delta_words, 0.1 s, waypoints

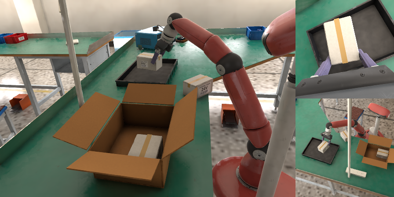R 25 363 1119, -42 88 22, 47 0 88, 79. Camera 475, -3 47 88, 100 7 0

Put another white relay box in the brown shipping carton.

R left 12 up 28 near 78 tipaway 1 ccw 14 tipleft 2 close 17
